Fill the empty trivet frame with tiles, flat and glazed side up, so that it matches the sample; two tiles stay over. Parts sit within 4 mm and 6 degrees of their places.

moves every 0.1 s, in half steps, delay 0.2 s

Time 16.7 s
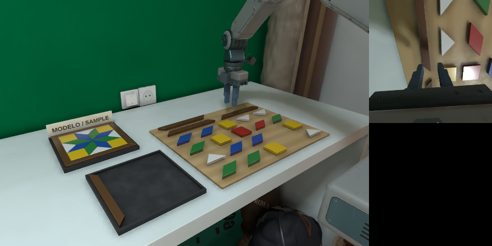C525 R544585479500600500558499418029e567480409

R512500516
hold
R501500502
hold
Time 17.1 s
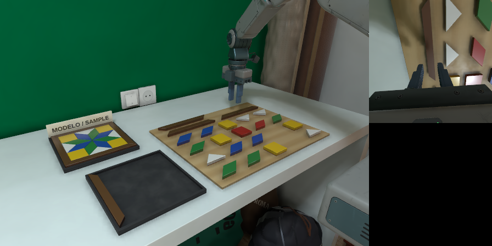C525 R548585485500600500558500418029e570483413

hold
R500512500
R499526498
R498540497
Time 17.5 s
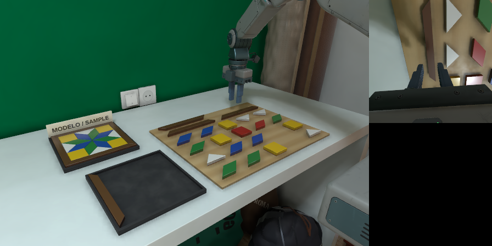C525 R548585485500600500558500418029e570483413

R498546497
R499542498
R499532498500500500497
R500520500
